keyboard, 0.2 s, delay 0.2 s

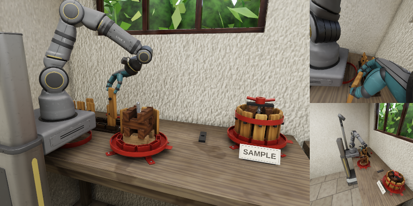R -189 182 909, -38 89 -27, -65 -5 75, 39, tips 13 11 104, 20 63 105, 5 63 105. Base. Camera 444, 0 26 97, 100 0 0

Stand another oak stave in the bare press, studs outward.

> d15 f19 s24 k1 e2 x14
